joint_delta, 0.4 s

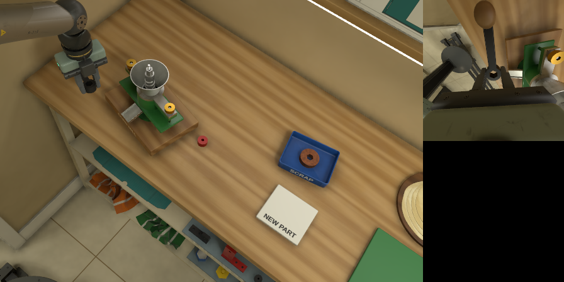R joints -23 40 -15 85 6 60 -62, 606 106 151, -4 -10 -99, 94 -34 0, 30. Torso joints 578. Base. Camera 225 -476 1052, 44 23 -87, 60 -79 10

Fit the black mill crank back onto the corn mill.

R546524436346577640755470
